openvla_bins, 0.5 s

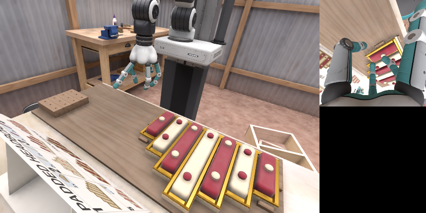R -67 -95 657, -8 84 53, 84 35 -42, 53, tips 0 -36 146, 111 -36 131, 20 27 147, -20 27 146, -112 -37 129. Base. Camera 474, 9 -84 -54

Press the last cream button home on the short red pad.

97 113 146 128 128 128 146 128 117 128 128 128 128 135 137 128 121 137 128 128 128 128 128 128 128
